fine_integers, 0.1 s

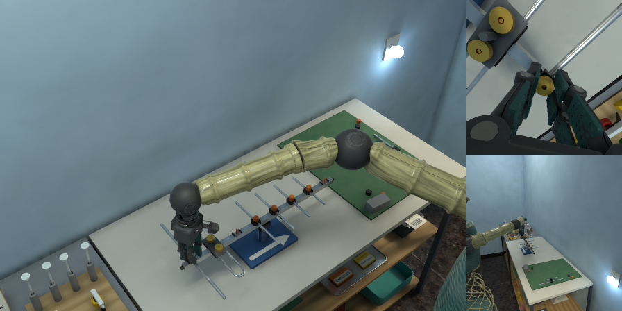R 816 306 952, 0 0 -100, -28 96 0, 20. Base. Camera 51 966 2231, 50 -55 -67, -74 -67 0
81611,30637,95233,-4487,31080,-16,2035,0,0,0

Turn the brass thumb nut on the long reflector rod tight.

81634,30620,95309,2483,31309,-21,1452,5,0,0
